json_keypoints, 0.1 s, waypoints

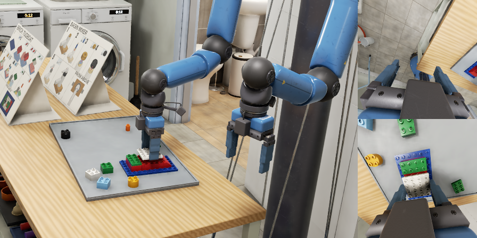R 454 -167 65, 0 0 -100, -40 -92 0, 63. L 495 229 207, 0 0 -100, 0 -100 0, 94. Base. Camera 1514 974 808, -67 -65 -38, -71 70 7
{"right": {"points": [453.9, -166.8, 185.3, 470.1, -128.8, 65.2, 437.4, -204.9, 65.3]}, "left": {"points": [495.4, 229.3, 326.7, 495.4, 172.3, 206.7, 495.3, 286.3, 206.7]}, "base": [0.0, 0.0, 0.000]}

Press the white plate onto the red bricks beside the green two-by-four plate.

{"right": {"points": [453.3, -166.7, 185.0, 467.3, -133.6, 65.0, 438.7, -199.9, 65.1]}, "left": {"points": [495.5, 229.5, 326.6, 495.5, 172.6, 206.5, 495.5, 286.6, 206.6]}, "base": [0.3, 0.4, 0.001]}
